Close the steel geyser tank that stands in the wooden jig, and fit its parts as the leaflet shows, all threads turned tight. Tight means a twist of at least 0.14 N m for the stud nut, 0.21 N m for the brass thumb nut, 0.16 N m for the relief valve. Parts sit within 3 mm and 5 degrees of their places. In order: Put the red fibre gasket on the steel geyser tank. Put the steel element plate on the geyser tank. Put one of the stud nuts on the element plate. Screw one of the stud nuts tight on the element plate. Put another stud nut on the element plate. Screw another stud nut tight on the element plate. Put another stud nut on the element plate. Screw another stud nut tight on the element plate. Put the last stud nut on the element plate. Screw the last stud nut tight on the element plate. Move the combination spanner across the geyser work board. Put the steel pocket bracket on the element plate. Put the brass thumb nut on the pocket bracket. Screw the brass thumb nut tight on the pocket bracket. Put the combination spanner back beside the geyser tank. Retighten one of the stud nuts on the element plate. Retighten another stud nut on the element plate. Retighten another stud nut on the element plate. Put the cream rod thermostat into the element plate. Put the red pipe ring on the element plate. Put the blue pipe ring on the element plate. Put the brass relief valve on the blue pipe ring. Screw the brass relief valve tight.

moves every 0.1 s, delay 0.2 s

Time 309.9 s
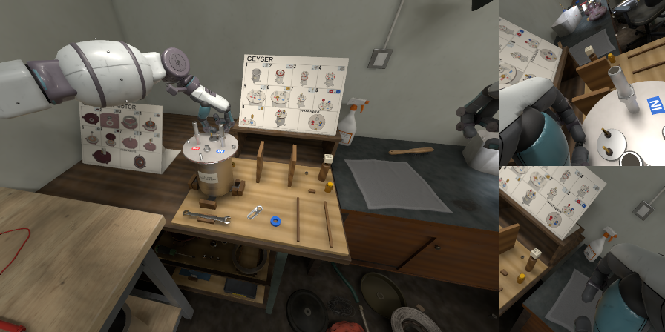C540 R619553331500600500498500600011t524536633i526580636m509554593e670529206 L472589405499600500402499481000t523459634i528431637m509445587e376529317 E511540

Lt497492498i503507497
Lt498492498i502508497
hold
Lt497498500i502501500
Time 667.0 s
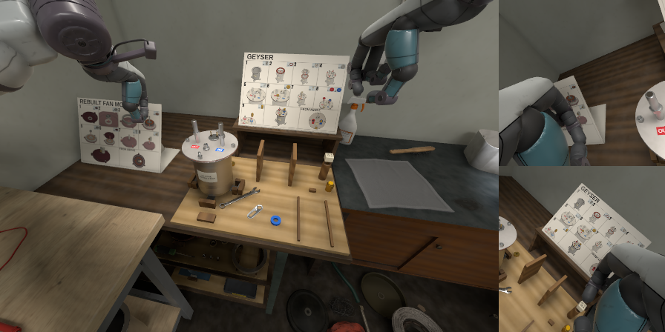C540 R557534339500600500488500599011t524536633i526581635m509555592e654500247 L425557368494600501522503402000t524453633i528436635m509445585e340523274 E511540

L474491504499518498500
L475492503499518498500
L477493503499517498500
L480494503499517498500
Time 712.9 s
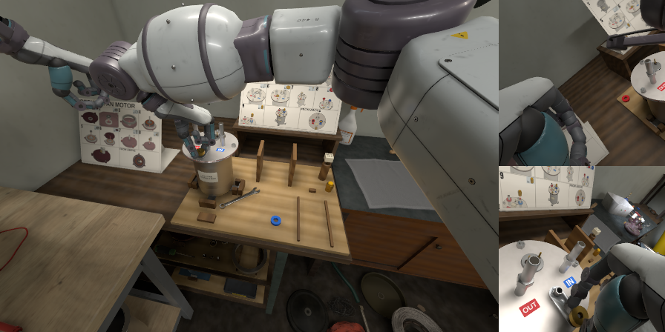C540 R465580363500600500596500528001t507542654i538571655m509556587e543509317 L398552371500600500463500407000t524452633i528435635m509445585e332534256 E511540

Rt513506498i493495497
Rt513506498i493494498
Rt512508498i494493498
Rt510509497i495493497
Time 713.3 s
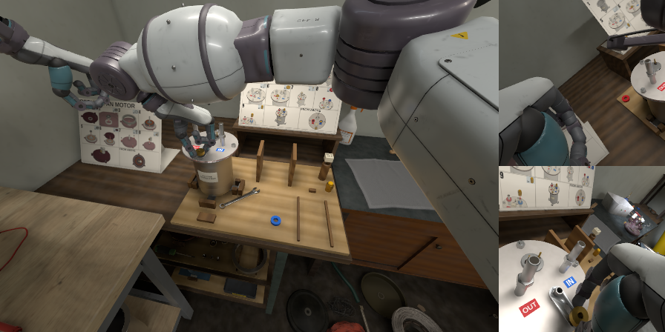C540 R465580363500600500596500528009t515536654i530576655m509556587e543509317 L398552371500600500463500407000t524452633i528435635m509445585e332534256 E511540

Rt504500500i496501500
Rt502497500i498504500
Rt502496500i500505500
Rt498497500i503504500
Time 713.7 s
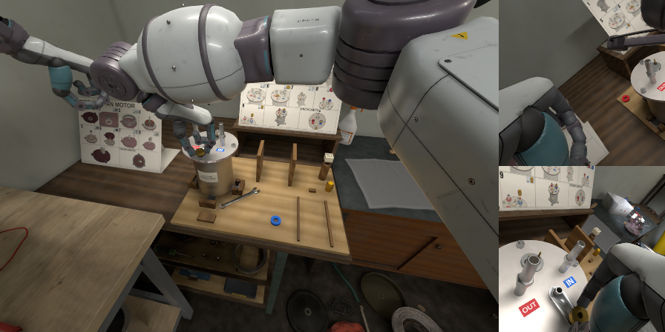C540 R465580363500600500596500528013t521534654i523579655m509556587e543509317 L398552371500600500463500407000t524452633i528435635m509445585e332534256 E511540

Rt491500500i509500500
Rt484505500i514495500
Rt484509500i515492500
Rt491509499i509492499
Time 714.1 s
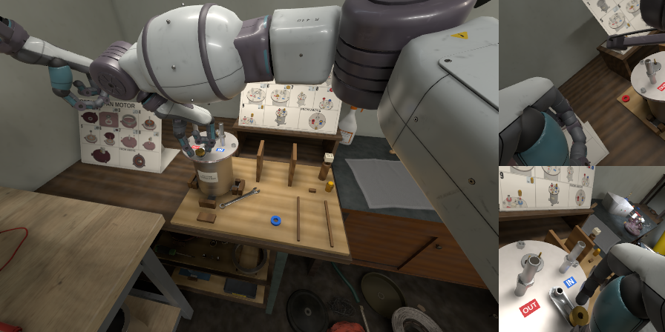C540 R465580363500600500596500528015t513533654i533581655m509556587e543509317 L398552371500600500463500407000t524452633i528435635m509445585e332534256 E511540

Rt499509499i501491499
Rt506510499i495490498
Rt508510499i494490498
Rt509506500i496495499
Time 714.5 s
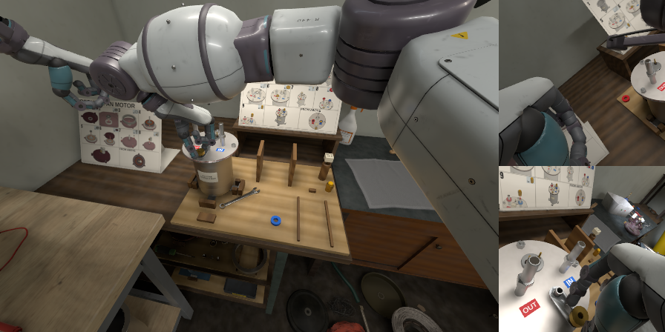C540 R465580363500600500596500528000t505543653i540570654m509556587e543509317 L398552371500600500463500407000t524452633i528435635m509445585e332534256 E511540

Rt509505500i496495498
Rt510504499i495496497
Rt511504498i494496497
Rt512505498i493496497
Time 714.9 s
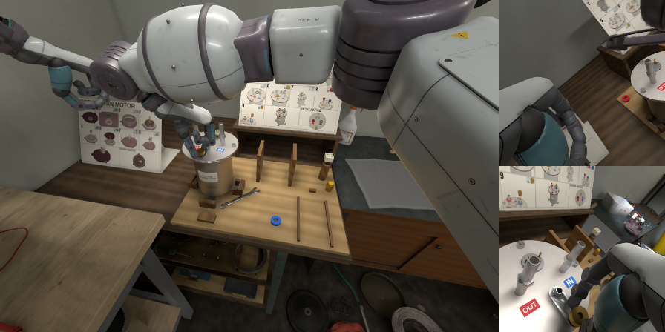C540 R465580363500600500596500528003t508541654i537572655m509556587e543509317 L398552371500600500463500407000t524452633i528435635m509445585e332534256 E511540

Rt512506498i492495498
Rt512507498i493494498
Rt511508498i494493498
hold
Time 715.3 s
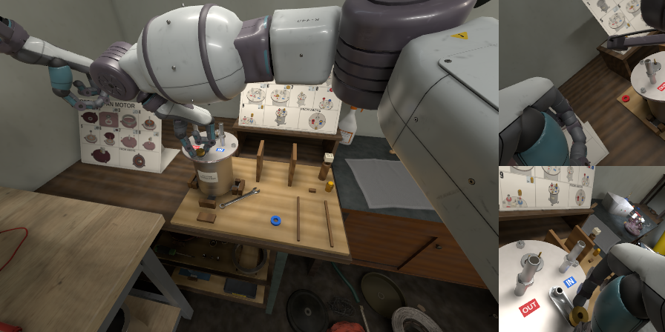C540 R465580363500600500596500528010t517536653i528577655m509556587e543509317 L398552371500600500463500407000t524452633i528435635m509445585e332534256 E511540

Rt504499500i498502500
Rt502496500i500505500
Rt500496500i501505500
Rt493498500i506502500
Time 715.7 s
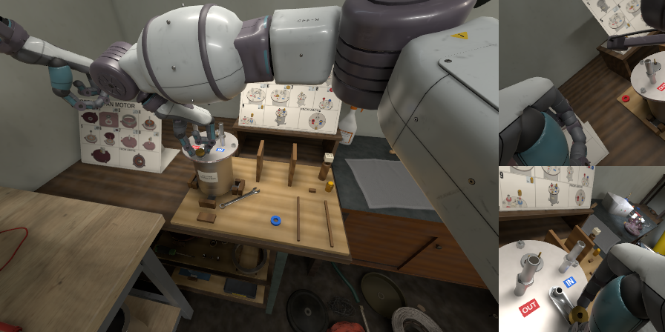C540 R465580363500600500596500528013t522534654i524579655m509556587e543509317 L398552371500600500463500407000t524452633i528435635m509445585e332534256 E511540

Rt486503500i512498500
Rt483508500i515493500
Rt488510500i512491500
Rt496509499i504492499
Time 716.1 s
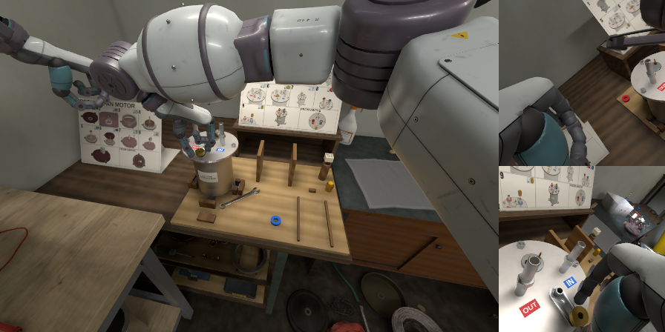C540 R465580363500600500596500528013t508534654i536580655m509556587e543509317 L398552371500600500463500407000t524452633i528435635m509445585e332534256 E511540

Rt504510499i497491498
Rt508510499i494490498
Rt509506500i496493499
Rt509505500i496495499
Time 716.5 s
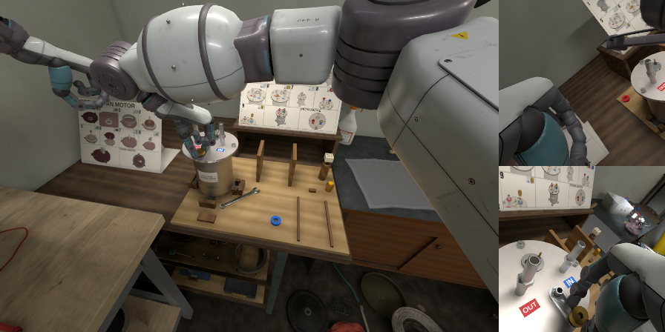C540 R465580363500600500596500528000t505543653i539570654m509556587e543509317 L398552371500600500463500407000t524452633i528435635m509445585e332534256 E511540

Rt509504500i495495498
Rt510504499i494496497
Rt511505498i493496497
Rt513506498i493495497
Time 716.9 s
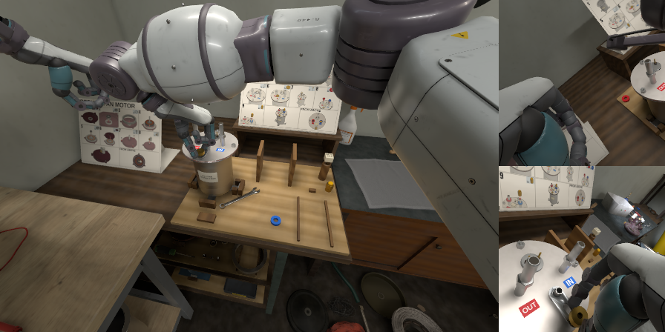C540 R465580363500600500596500528003t508541654i537572655m509556587e543509317 L398552371500600500463500407000t524452633i528435635m509445585e332534256 E511540

Rt513507498i493494498
Rt512508498i494493498
Rt510509497i496492497
Rt505499499i497501499
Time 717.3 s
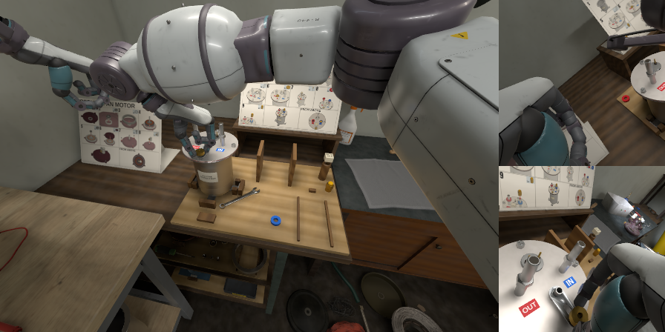C540 R465580363500600500596500528011t518536654i526577655m509556587e543509317 L398552371500600500463500407000t524452633i528435635m509445585e332534256 E511540

Rt503497500i499504500
Rt501496500i500505500
Rt496497500i504503500
Rt489501500i510500500
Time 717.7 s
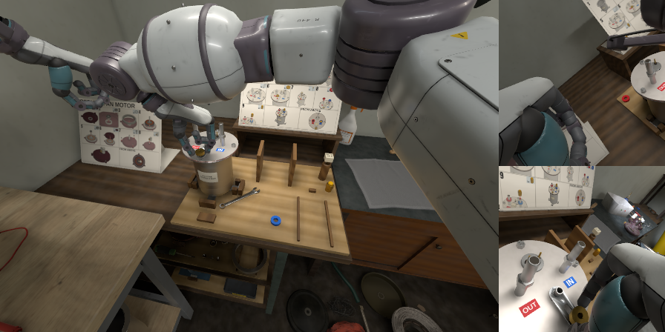C540 R465580363500600500596500528016t523533653i524581655m509556587e543509317 L398552371500600500463500407000t524452633i528435635m509445585e332534256 E511540

Rt484506500i515495500
Rt484509500i514492500
Rt492509500i507491500
Rt501509499i499491499
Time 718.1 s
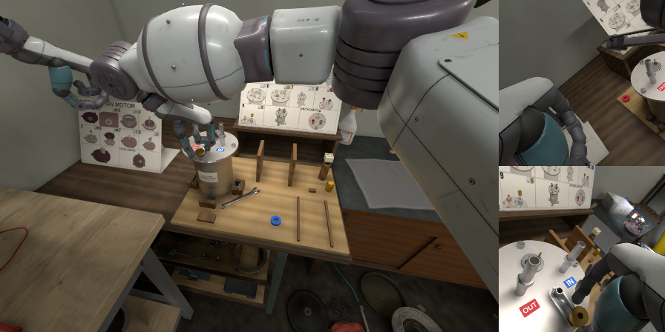C540 R465580363500600500596500528012t509535654i537579655m509556587e543509317 L398552371500600500463500407000t524452633i528435635m509445585e332534256 E511540

Rt508510499i495490498
Rt508509499i494491498
Rt509505500i496495498
Ri495495498
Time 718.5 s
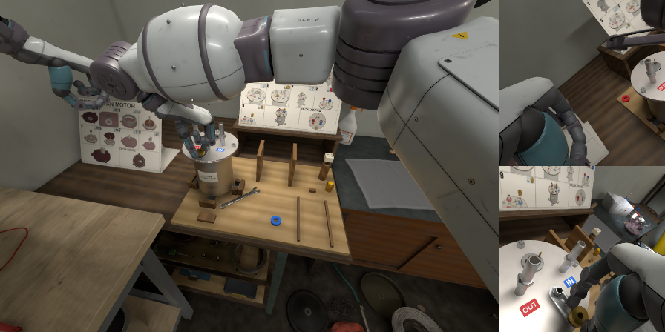C540 R465580363500600500596500528000t505543653i539570655m509556587e543509317 L398552371500600500463500407000t524452633i528435635m509445585e332534256 E511540

Rt510504499i495496497
Rt511505498i494496497
Rt512505498i493495497
Rt512506498i493495498
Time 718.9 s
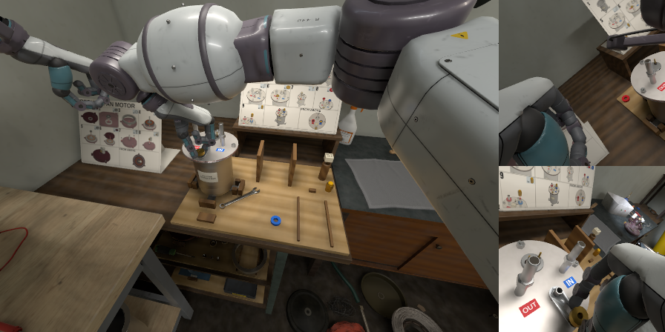C540 R465580363500600500596500528005t510539653i535574654m509556587e543509317 L398552371500600500463500407000t524452633i528435635m509445585e332534256 E511540

Rt512507498i494494498
Rt511509498i495493498
hold
Rt503498500i497503500
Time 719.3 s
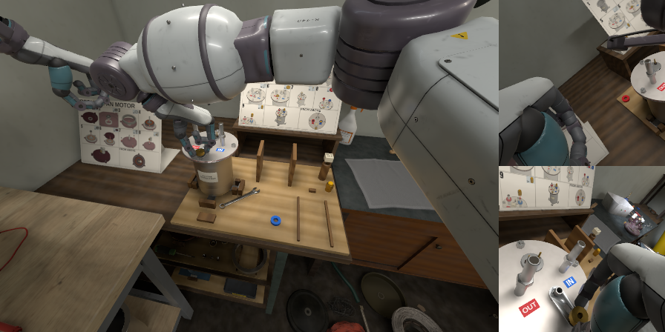C540 R465580363500600500596500528011t519535654i526577655m509556587e543509317 L398552371500600500463500407000t524452633i528435635m509445585e332534256 E511540

Rt502495500i499505500
Rt499496500i501505500
Rt492499500i508502500
Rt485504500i514497500
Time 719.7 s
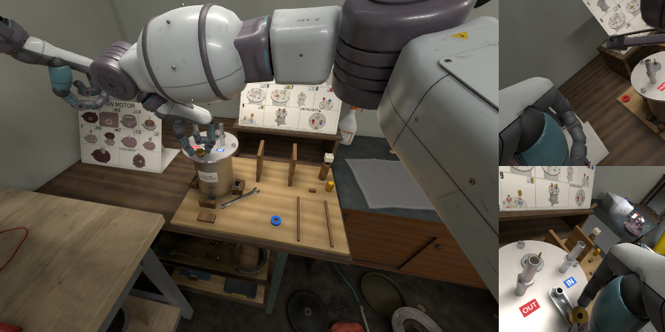C540 R465580363500600500596500528016t522532654i523581655m509556587e543509317 L398552371500600500463500407000t524452633i528435635m509445585e332534256 E511540

Rt484508500i516492500
Rt489509499i510491499
Rt498509499i503491499
Rt505510499i496491498
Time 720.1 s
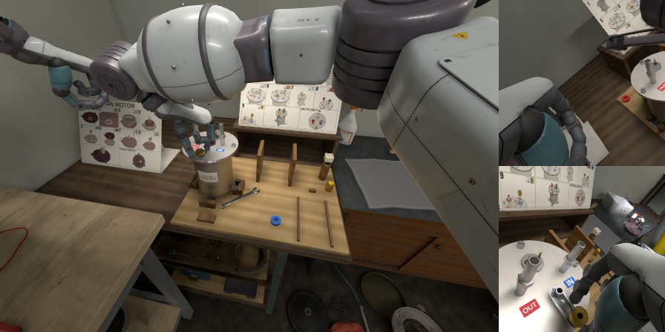C540 R465580363500600500596500528007t504538654i541576655m509556587e543509317 L398552371500600500463500407000t524452633i528435635m509445585e332534256 E511540

Rt508510499i494490498
Rt508506500i495494499
Rt509505500i496495499
Rt510504500i495496498
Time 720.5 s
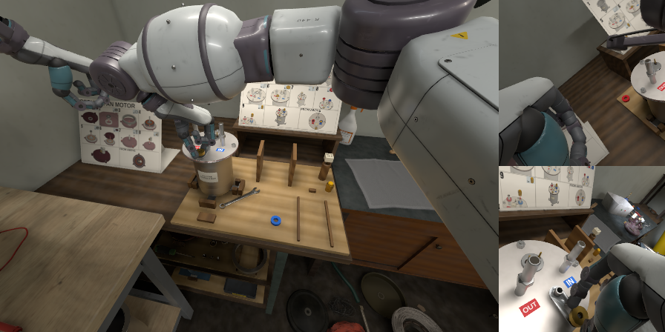C540 R465580363500600500596500528000t506543653i539570654m509556587e543509317 L398552371500600500463500407000t524452633i528435635m509445585e332534256 E511540

Rt511504499i494496497
Rt511505498i493496497
Rt512506498i493495498
Rt512507498i493494498
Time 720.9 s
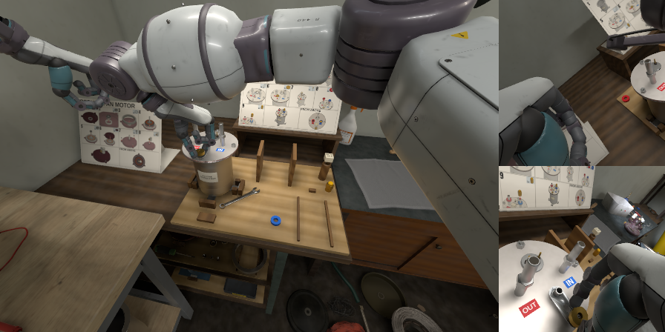C540 R465580363500600500596500528006t510539654i535574655m509556587e543509317 L398552371500600500463500407000t524452633i528435635m509445585e332534256 E511540

Rt511508498i494493498
Rt509509497
Rt504499499i497502499
Rt502497500i499505500
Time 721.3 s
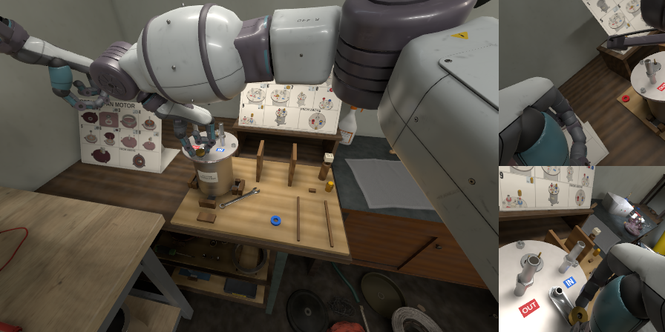C540 R465580363500600500596500528011t520535654i525577655m509556587e543509317 L398552371500600500463500407000t524452633i528435635m509445585e332534256 E511540

Rt501496500i500505500
Rt495498500i505503500
Rt488502500i512498500
Rt483507500i515494500
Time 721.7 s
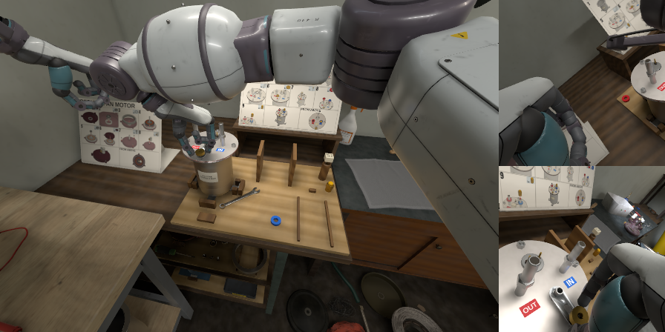C540 R465580363500600500596500528017t521531653i525582655m509556587e543509317 L398552371500600500463500407000t524452633i528435635m509445585e332534256 E511540

Rt486509500i513492500
Rt494509499i506492499
Rt503509499i499491498
Rt507510499i494490498
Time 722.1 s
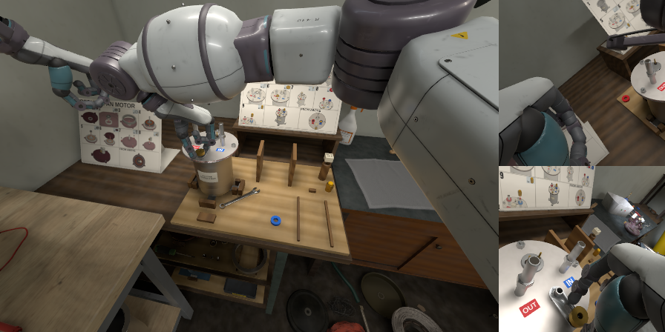C540 R465580363500600500596500528005t503540653i542574655m509556587e543509317 L398552371500600500463500407000t524452633i528435635m509445585e332534256 E511540

Rt509506500
Ri496495499
Rt509504500i495495498
Rt510504499i494496498
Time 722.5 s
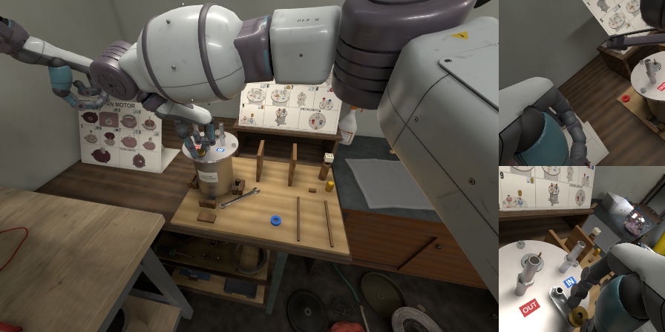C540 R465580363500600500596500528001t507542653i539571655m509556587e543509317 L398552371500600500463500407000t524452633i528435635m509445585e332534256 E511540

Rt511505498i493496497
Rt512506498i493496497
Rt512507498i493495497
Rt512508498i494493498
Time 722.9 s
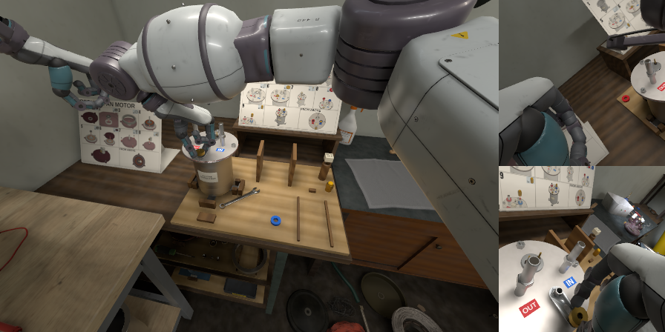C540 R465580363500600500596500528008t512538653i532575654m509556587e543509317 L398552371500600500463500407000t524452633i528435635m509445585e332534256 E511540

Rt510509498i495492498
Rt505500500i497501500
Rt503497500i499503500
Rt502496500i500505500
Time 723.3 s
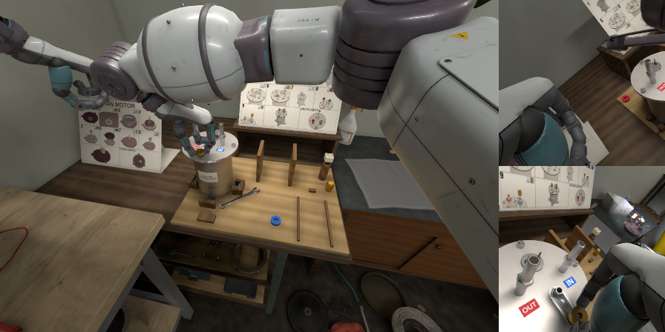C540 R465580363500600500596500528011t521535654i524578655m509556587e543509317 L398552371500600500463500407000t524452633i528435635m509445585e332534256 E511540

Rt498497499i503504500
Rt490500500i509500500
Rt484505500i514495500
Rt484509500i515492500
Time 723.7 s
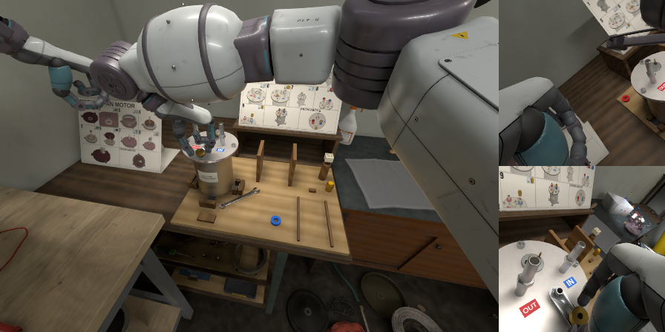C540 R465580363500600500596500528017t518531653i528583655m509556587e543509317 L398552371500600500463500407000t524452633i528435635m509445585e332534256 E511540

Rt491509499i509492499
Rt499509499i501491499
Rt506510499i495490498
Rt508510500i494490498
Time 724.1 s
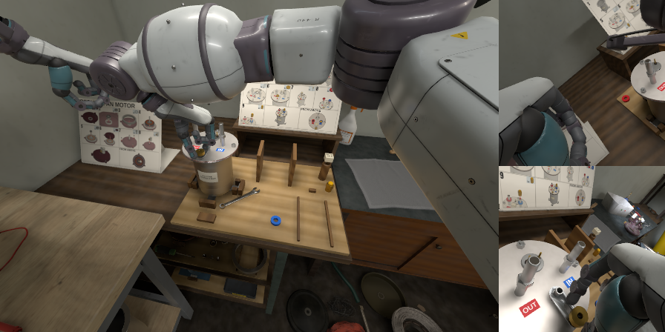C540 R465580363500600500596500528002t504541653i542573654m509556587e543509317 L398552371500600500463500407000t524452633i528435635m509445585e332534256 E511540

Rt509505500i496495498
Ri496495498
Rt510504499i495496498
Rt511504499i494496498
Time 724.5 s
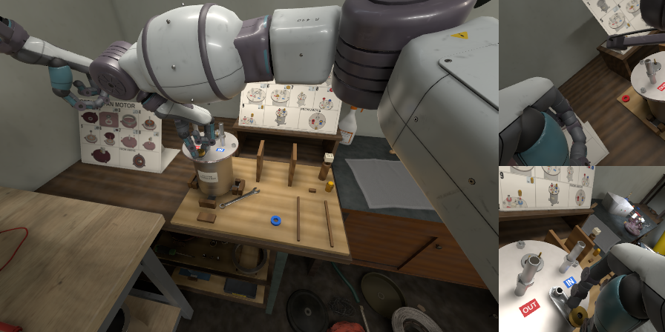C540 R465580363500600500596500528000t506543653i539571654m509556587e543509317 L398552371500600500463500407000t524452633i528435635m509445585e332534256 E511540

Rt512505498i493496497
Rt512506498i492495497
Rt512507498i493494498
Rt511508498i494493498
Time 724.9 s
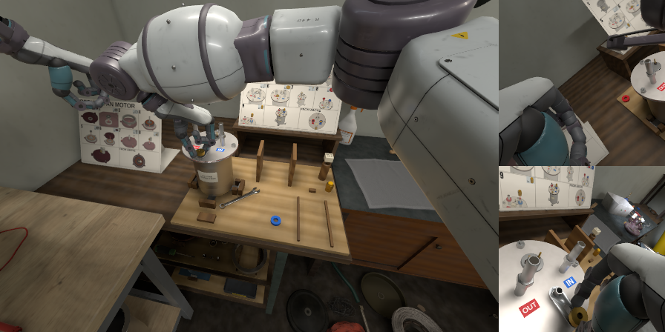C540 R465580363500600500596500528008t514537653i531576654m509556587e543509317 L398552371500600500463500407000t524452633i528435635m509445585e332534256 E511540

hold
Rt504499500i498502500
Rt502496500i499505500
Rt501496500i501505500
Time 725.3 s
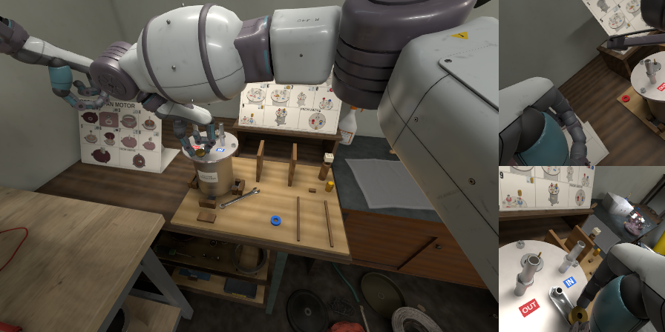C540 R465580363500600500596500528012t521535654i524578655m509556587e543509317 L398552371500600500463500407000t524452633i528435635m509445585e332534256 E511540

Rt494498500i506502500
Rt487503500i513497500
Rt483508500i516493500
Rt487510499i512491499
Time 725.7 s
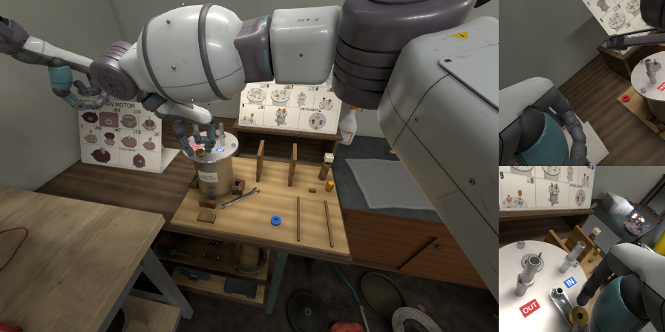C540 R465580363500600500596500528017t515532654i531582655m509556587e543509317 L398552371500600500463500407000t524452633i528435635m509445585e332534256 E511540

Rt496509499i504492499
Rt504509499i497491498
Rt508509499i494490498
Rt508506500i495494499
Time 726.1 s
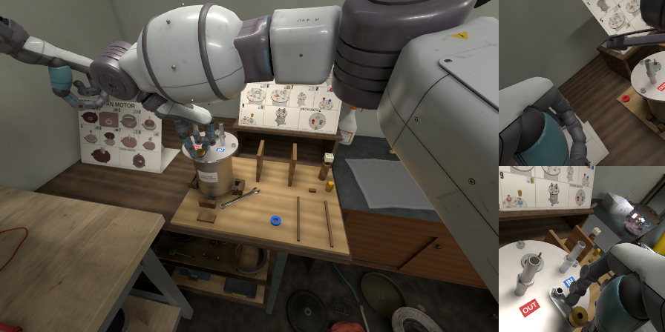C540 R465580363500600500596500528000t505542653i541571654m509556587e543509317 L398552371500600500463500407000t524452633i528435635m509445585e332534256 E511540

Rt508505500
Rt509504500i495496498
Rt510504499i494496498
Rt511505498i493496497
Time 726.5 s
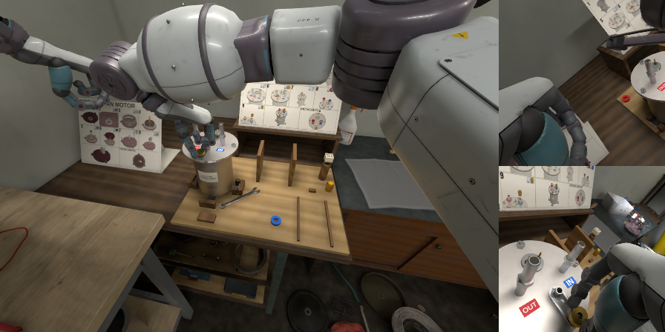C540 R465580363500600500596500528001t507542653i538571655m509556587e543509317 L398552371500600500463500407000t524452633i528435635m509445585e332534256 E511540

Rt512505498i493495497
Rt512507498i493495497
Rt512508498i494493498
Rt510509498i495492498
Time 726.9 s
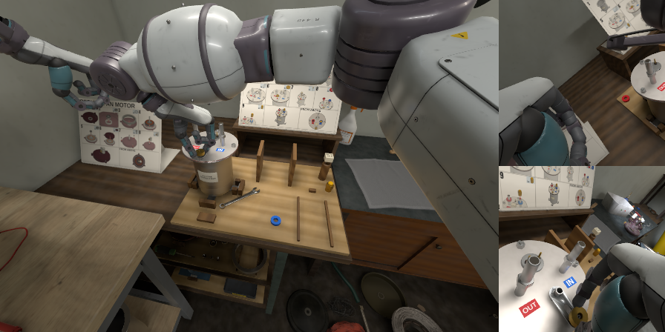C540 R465580363500600500596500528009t514537653i530576654m509556587e543509317 L398552371500600500463500407000t524452633i528435635m509445585e332534256 E511540

Rt505499500i497501500
Rt502497500i499504500
Rt501496500i500505500
Rt497497500i504503500
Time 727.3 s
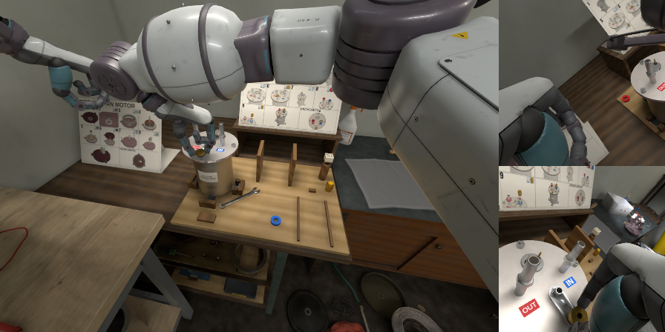C540 R465580363500600500596500528013t522534654i523579655m509556587e543509317 L398552371500600500463500407000t524452633i528435635m509445585e332534256 E511540

Rt490501500i511499500
Rt484506500i515494500
Rt484509499i514492499
Rt492509499i507492499
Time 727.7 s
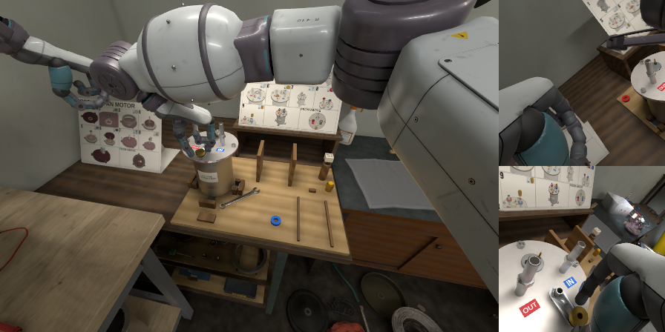C540 R465580363500600500596500528014t512533654i535580655m509556587e543509317 L398552371500600500463500407000t524452633i528435635m509445585e332534256 E511540

Rt501509499i500492499
Rt507510500i495490499
Rt508509499i494491498
Rt508505500i495495498
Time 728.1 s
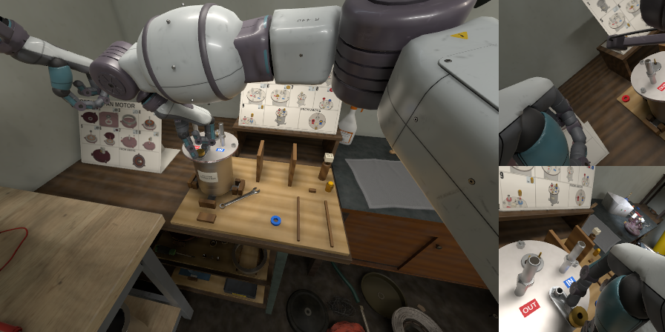C540 R465580363500600500596500528000t505543653i540570654m509556587e543509317 L398552371500600500463500407000t524452633i528435635m509445585e332534256 E511540

Rt509504500
Rt510504500i495496498
Rt511504499i494496498
Rt512505498i493496497
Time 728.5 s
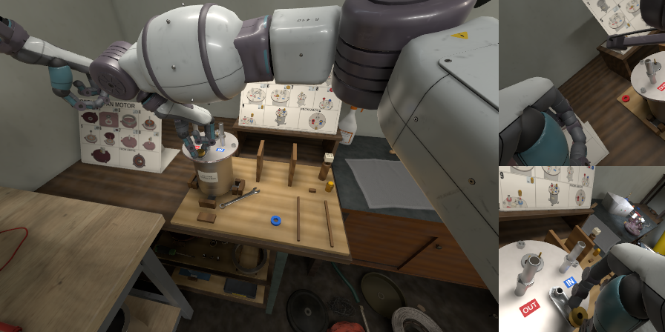C540 R465580363500600500596500528003t508541654i537572655m509556587e543509317 L398552371500600500463500407000t524452633i528435635m509445585e332534256 E511540

Rt513506497i493495497
Rt512507498i493494498
Rt511509498i495493498
Ri497492498
